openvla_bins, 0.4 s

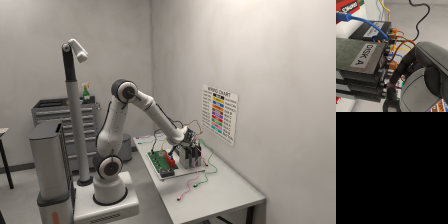R 176 221 1436, 75 43 49, -35 -37 86, 0, tips 23 50 154, 26 79 157, 9 64 89, -15 62 79, -31 60 72. Base. Camera 814, -1 -96 -29

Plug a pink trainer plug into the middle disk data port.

129 130 129 126 129 136 0 129 130 127 128 126 127 128 128 128 128 128 128 128 128 128 128 128 128
